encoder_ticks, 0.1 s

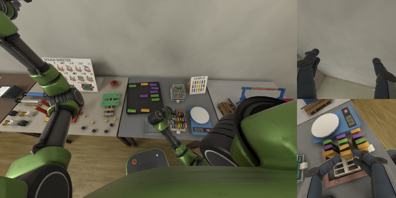R joints -26 -19 126 -64 -98 -153, 323 -288 75, -22 -64 -74, -86 49 -16, 30, tips 0 -24 146, 12 23 147, -12 22 146. L joints 11 63 114 -4 -110 -7, 714 346 728, 94 17 28, 26 16 -95, 126, tips 0 75 145, 12 -74 147, -12 -74 147. Torso joints 589. Base. Head -14 57. Camera 102 -16 781, 53 -13 -84, -24 -97 0
1758,1836,3480,1324,934,311,30,0,-24,146,12,23,147,-12,22,146,2170,2762,3343,2005,799,1973,126,0,75,145,12,-74,147,-12,-74,147,589,0,0,2048,1890,2696

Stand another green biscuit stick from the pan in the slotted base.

1746,1848,3486,1319,917,299,30,0,-24,146,12,23,147,-12,23,147,2170,2762,3343,2005,800,1973,126,0,75,145,12,-74,147,-12,-74,147,589,0,0,2048,1892,2696
